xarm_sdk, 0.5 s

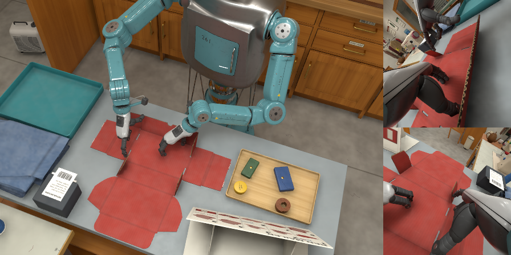R 591 -92 68, -34 20 -92, 94 13 -32, 96, tips 15 -36 106, 21 130 107, 5 40 64. L 527 43 17, 1 -1 -100, -85 52 -2, 70, tips 16 -3 125, 21 -88 125, 4 -89 125. Base. Camera 1208 497 1337, -50 -28 -82, -52 85 3
right.set_servo_cartesian([591.3, -92.4, 68.3, -161.0, -13.4, 93.1])
right.set_gripper_position(850)
right.move_thumb(15.2, -36.4, 106.3)
right.move_index(21.0, 130.2, 106.8)
right.move_middle(5.1, 39.7, 64.0)
left.set_servo_cartesian([526.8, 42.7, 17.3, -179.0, -0.1, -121.4])
left.set_gripper_position(623)
left.move_thumb(16.5, -3.3, 124.5)
left.move_index(20.9, -88.5, 125.3)
left.move_middle(4.0, -88.7, 125.1)
base.move(0.0, 0.0, 0.0)

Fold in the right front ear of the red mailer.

right.set_servo_cartesian([578.9, -147.6, 125.6, -169.0, -9.9, 93.1])
right.move_thumb(15.2, -36.2, 106.9)
right.move_index(21.0, 130.2, 107.1)
right.move_middle(5.1, 39.7, 63.9)
left.set_servo_cartesian([526.8, 43.0, 6.2, -177.9, 0.0, -121.1])
left.set_gripper_position(485)
left.move_thumb(17.0, -17.5, 125.2)
left.move_index(20.9, -88.7, 125.3)
left.move_middle(3.9, -88.8, 125.1)
base.move(-0.1, 0.1, 0.0)
